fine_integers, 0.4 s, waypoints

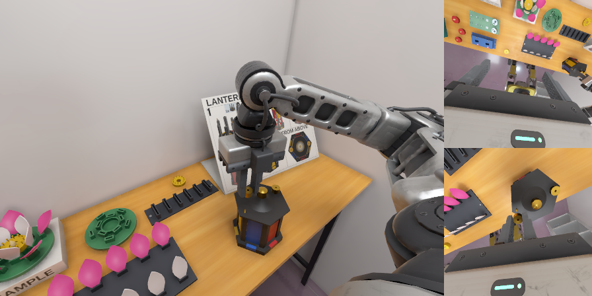R 314 -291 181, 0 0 -100, -31 -95 0, 19. L 400 140 469, 0 0 -100, 0 -100 0, 110. Base. Camera 109 -56 483, 65 -52 -55, -63 -78 0
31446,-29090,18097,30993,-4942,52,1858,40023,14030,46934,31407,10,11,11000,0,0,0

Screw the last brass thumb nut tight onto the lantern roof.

31402,-28691,17079,31069,-4469,71,0,40015,14022,46936,31402,8,9,11000,-9,1,-1
